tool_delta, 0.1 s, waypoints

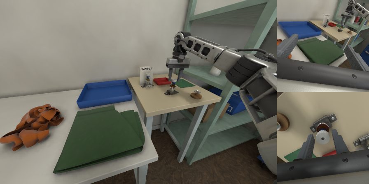R 213 203 515, 0 100 0, -100 0 3, 42. L -330 115 50, 48 7 88, 88 -2 -48, 110. Base. Camera 298, 0 49 87, 100 0 0

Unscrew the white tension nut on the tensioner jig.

R500500499500500576500 L500500499 B500500500
